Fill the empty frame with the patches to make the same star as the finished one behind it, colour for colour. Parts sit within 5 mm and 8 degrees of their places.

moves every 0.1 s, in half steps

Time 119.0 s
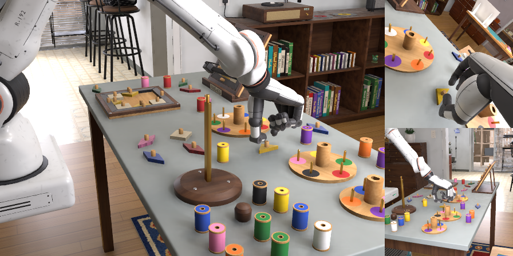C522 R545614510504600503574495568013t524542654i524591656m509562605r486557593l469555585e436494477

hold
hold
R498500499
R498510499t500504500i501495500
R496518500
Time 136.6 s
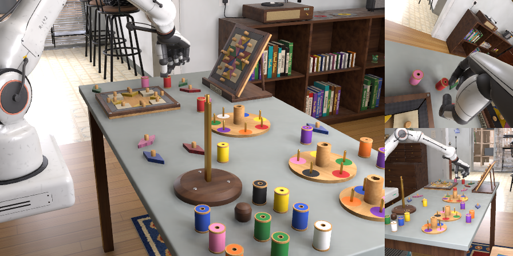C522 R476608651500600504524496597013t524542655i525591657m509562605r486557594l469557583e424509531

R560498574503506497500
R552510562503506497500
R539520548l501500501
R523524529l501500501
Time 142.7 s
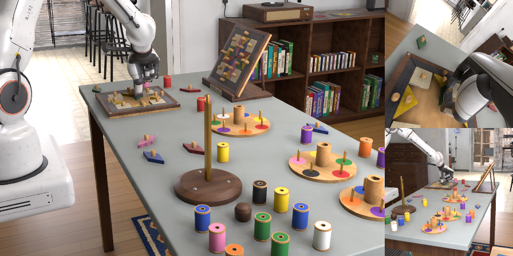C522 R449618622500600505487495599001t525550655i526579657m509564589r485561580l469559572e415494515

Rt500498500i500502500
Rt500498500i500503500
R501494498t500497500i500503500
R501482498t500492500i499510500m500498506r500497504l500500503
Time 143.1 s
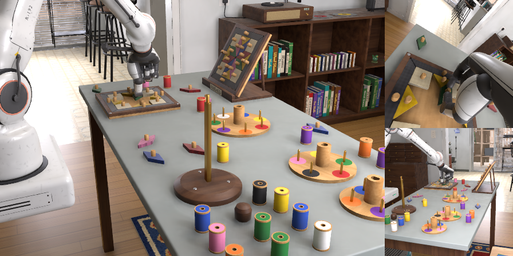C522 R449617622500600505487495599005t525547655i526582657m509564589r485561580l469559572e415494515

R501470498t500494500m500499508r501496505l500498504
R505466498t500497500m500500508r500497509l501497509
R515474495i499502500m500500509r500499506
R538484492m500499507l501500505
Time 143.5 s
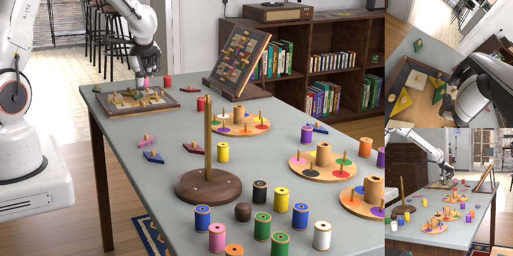C522 R451611622500600506487495599013t524542655i525591657m509563601r486557589l469556581e414493512

R558492489500502500500m500499506r500500503l500500502
R581498488500504500500r500500503l500500502
R594500487500504500500r500500503
R600500482500504500500r500500503l501500502
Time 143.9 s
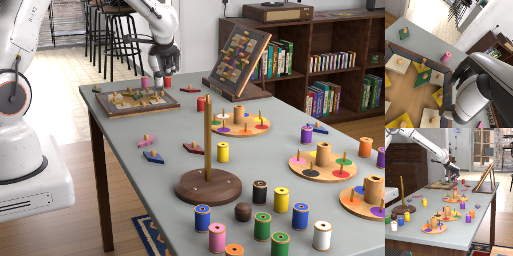C522 R469611619500600505490495599012t524543655i524591657m509562605r486557592l469556583e421496513

R598498482500506500500l501499501
R597496484500506500500
R597496484500504500500
R597498484501504498500
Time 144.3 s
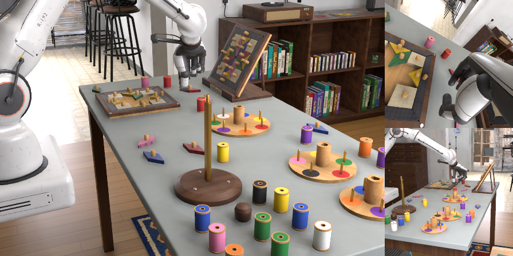C522 R491611616500600505493495600012t524543655i524591657m509562605r486557593l470555584e431502515

R596500483501504498500
R581502486501504498500
R563504489501504498500
R540508492
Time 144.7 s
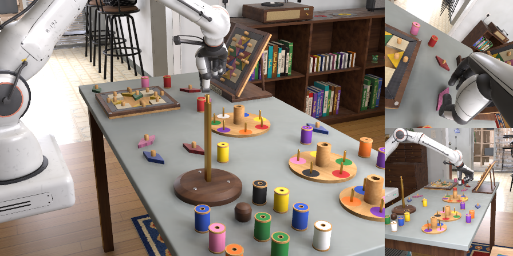C522 R508612614500600505496495600012t524543655i524591657m509562605r486557593l470555584e440509516

R519512495
R506508496500502500500
hold
hold
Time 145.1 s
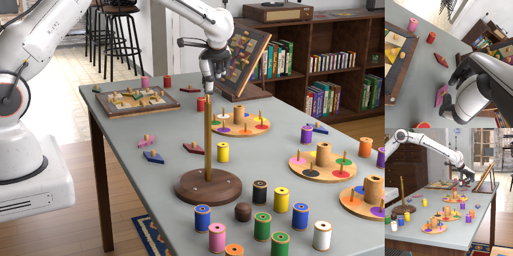C522 R509614613500600505497495600012t524543655i524591657m509562605r486557593l470555584e442511517

hold
R498508499t500503500i501497500
R499518497t500505500i501494500
R499524497
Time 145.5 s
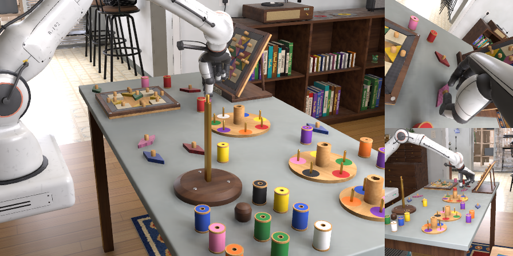C522 R509617613500600505497495600007t524546655i525587657m509562605r486557593l470555584e442511517

R501520498t500503500i500494500
R499514497t500502500i500494500
R499506497t500502500i501494500
R499502497t500503500i501494499
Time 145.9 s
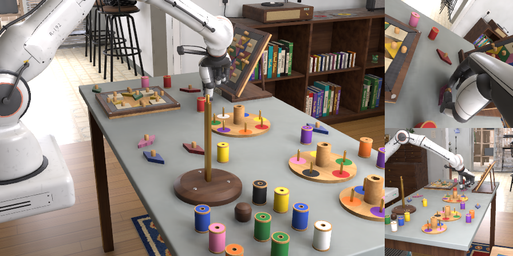C522 R509620613500600505497495600001t525549655i526580657m509562605r486557593l470555584e443512518

Rt500504500i501494499
Rt500500499i500499499
Rt500502498i500497498m499500499r500500499l500501499
Rt501504497i501495497m500500495r500500496l501501496
Rt501505498
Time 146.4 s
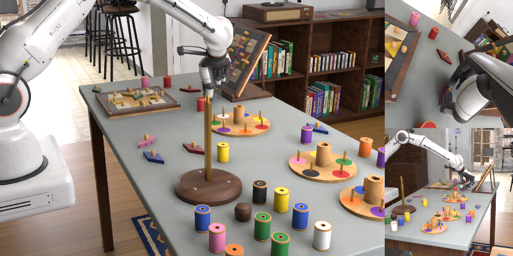C522 R509620613500600505497495600000t525549654i526578656m509562603r486557592l470556583e443513518

R498494499t501506498i501494498m500500495r500500496l501501496
R496476498m500500496r500500496l501501496
R492458499501502498500m500500496r500501496
R470444501501512498500m500500496r500501496l500501497
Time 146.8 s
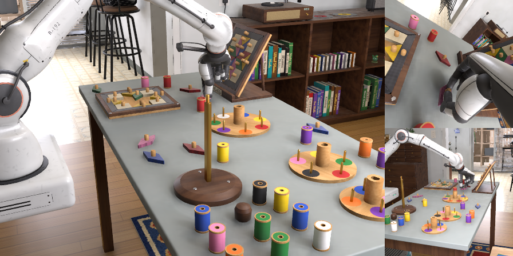C522 R509616613500600505497495600000t525550654i526578657m509562597r486557587l470557578e442510517

R444444501500522500500m500500496r500501496l500501497
R423460503500528500500m500500496r500501496l500501497
R412484505500532500500m500500496r500501496l500501497
R403498506500536500500
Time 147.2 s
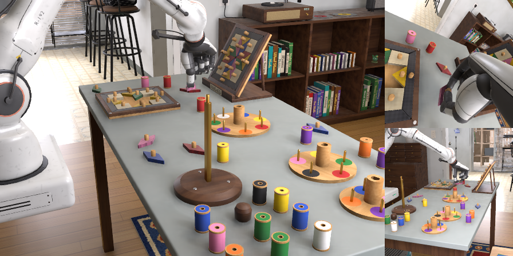C522 R494608615501600506517494598000t525550654i526578657m509562592r486558582l470558574e427498512

R405498505500536500500m500501497r499502498l500501498
R423496503500528500500
R445498501498520499500
R454500501497516501500m500501499r500502499
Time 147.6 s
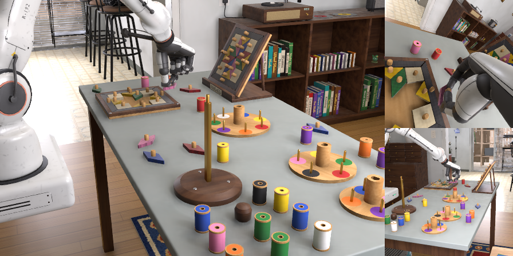C522 R477608615503600505539494592000t525550654i526578657m509563589r486560580l469559572e415491508

R456500502499516502500
R456498502500516500500
R461496501500514500500
R463496500500514500500
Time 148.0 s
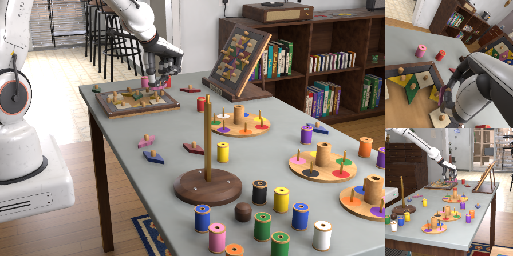C522 R468608616503600505549494587000t525550654i526578657m509564589r486561579l469559572e410489507

R465500501499514502500
R465498501500514500500
R463502500500514500500
R461508501500514500500
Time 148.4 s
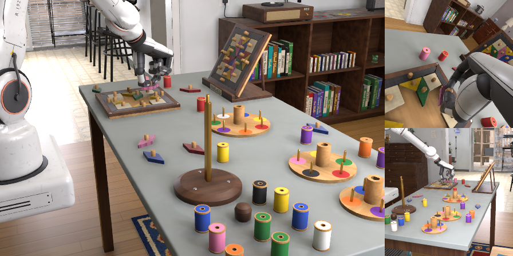C522 R460608617503600505557494582000t525550654i526578657m509564589r486561579l469559572e406488506

R471516501500512500500
R487522499
R496518498
R499508497
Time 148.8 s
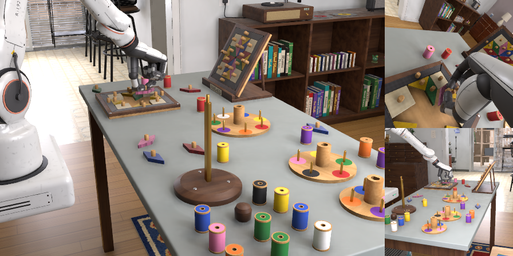C522 R456613617503600505562494578000t525550654i526578657m509564589r486561579l469559572e405489508

hold
hold
hold
R501500498500494500500
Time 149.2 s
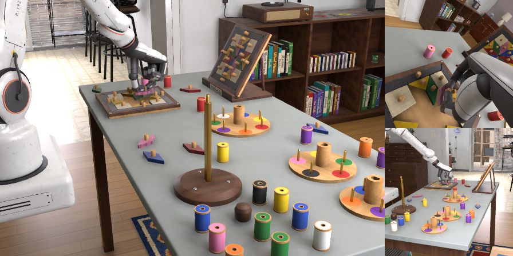C522 R456613617503600505561494579000t525550654i526578657m509564589r486561579l469559572e405489508

R500502500500484500500
R500502500500480500500
R500500500500484500500
R498500499500486500500
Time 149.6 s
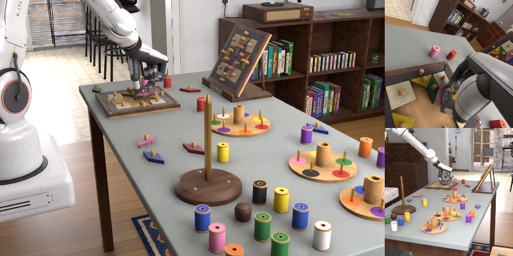C522 R456614617503600505551495586000t525550654i526578657m509564589r486561579l469559572e406489508

R501502498502488501500
R501504498502492501500
R499508497
R498510499500500500500
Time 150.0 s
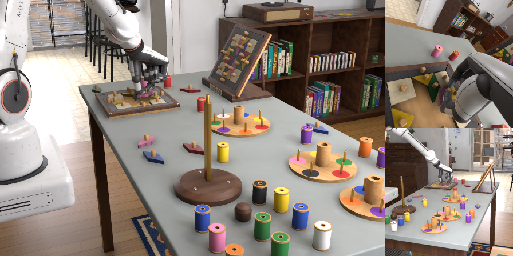C522 R457615618503600505547494588000t525550654i526578657m509564589r486561579l469559572e407489509

R500508500
R501508503
R501510503
R501498498
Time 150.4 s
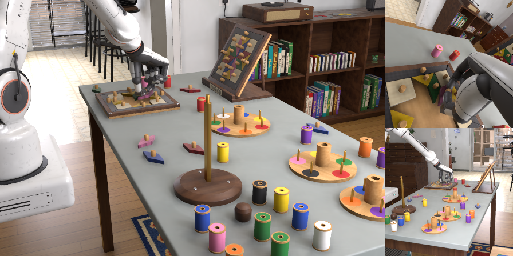C522 R457616618503600506547494588000t525548654i526576655m509564589r486561579l469559572e408490510

R499498497
hold
hold
hold
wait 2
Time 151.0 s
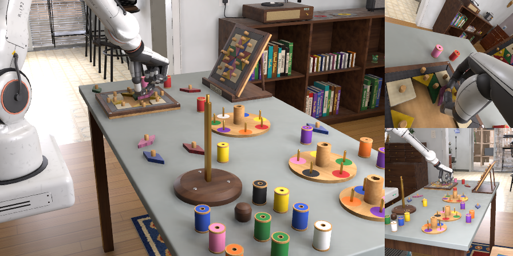C522 R457616618503600505547494588000t525549654i526577656m509564589r486561579l469559572e408490510

R499500497500496500500
R499500497500492500500
R497500497500488500500
R497500497499488502500
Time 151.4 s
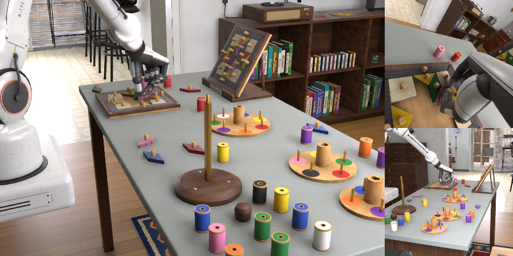C522 R457616618503600505541494591000t525549654i526577656m509564589r486561579l469559572e408490509

R498498495499488502500
R499498497500490500500
R498498499500492500500
R500500500500500500500
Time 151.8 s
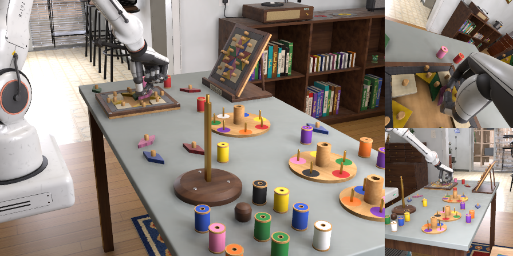C522 R456616618502600505535495593000t525549654i526577656m509564589r486561579l469559572e409490509

R501500498500508500500
R502500496500512500500
R502500496500512500500
R502498496500512500500
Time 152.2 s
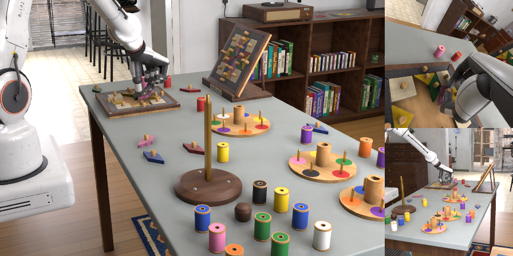C522 R456616618502600505543495590000t525549654i526577656m509564589r486561579l469559572e408490509

hold
R502500494
R500500494500494500500
R500498496500488500500
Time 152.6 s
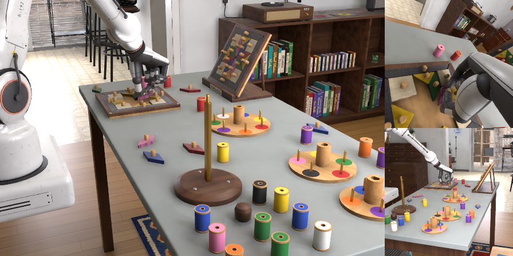C522 R457616617502600505542495591000t525549654i526577656m509564589r486561579l469559572e408490509

R499500497500486500500t501508497i501496498
R498498499500488500500
R498498499500492500500
R496498498
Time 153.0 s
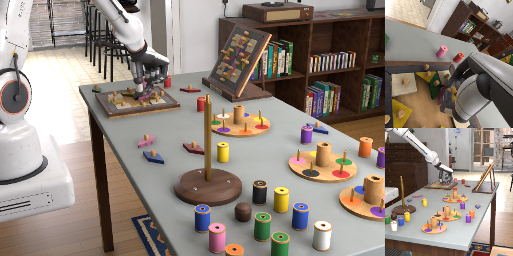C522 R457616617502600505535495593000t525550654i527578656m509564589r486561579l469559572e409490509

R497500497500504500500
R499500497500510500500
R502500501500510500500
hold
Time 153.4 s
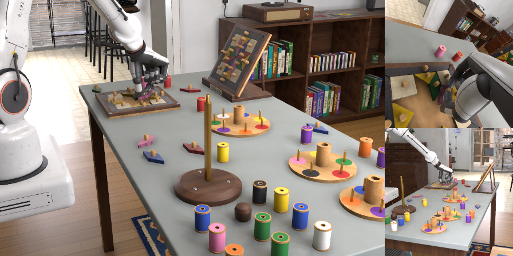C522 R456616618502600505541495591000t525550654i527578656m509564589r486561579l469559572e409490509

R502502501500500500500
R502504501
R504506502
R502508501
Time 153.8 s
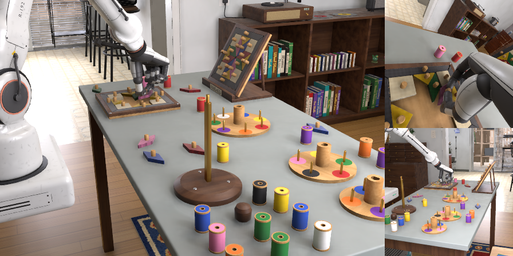C522 R457616618502600505540494591000t525549654i527577655m509564589r486561579l469559572e409490510

R500510500
Rt501507497i500497500
R501498498500500500500
hold
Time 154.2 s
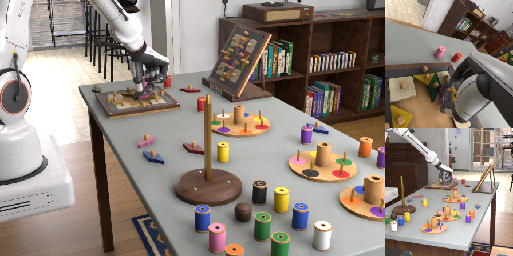C522 R457616619502600506540494591000t525550654i526577656m509564589r486561579l469559572e409490510

R501502498
hold
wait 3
R501498498
R501494498
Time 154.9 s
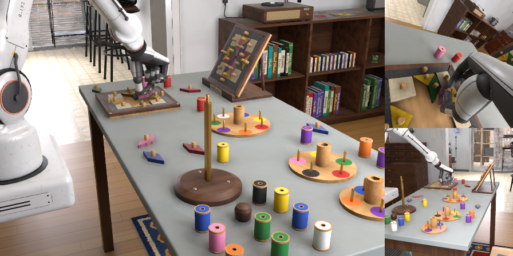C522 R457616619502600505540494591000t525550654i526577656m509564589r486561579l469559572e409490510

R503492497
R506494496
R507496494
R507498494
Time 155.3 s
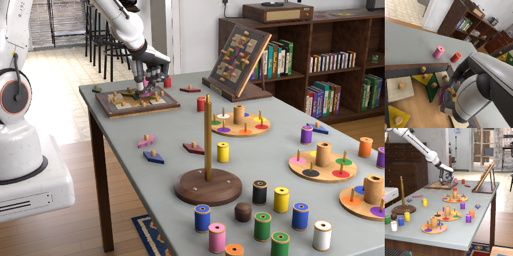C522 R458615618502600505540494591000t525550654i526578657m509564589r486561579l469559572e409490509

R504498495
R503500497
R501504498
R498506499
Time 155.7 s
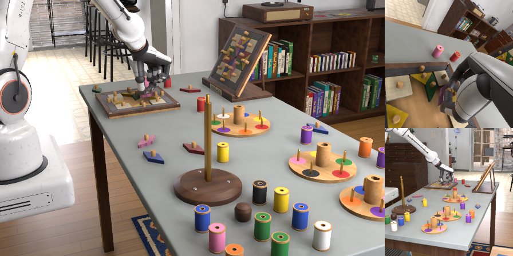C522 R459615618502600505540494591000t525550654i526578657m509564589r486561579l469559572e409490509

R496506498
R494506498
R494506498
R492508499
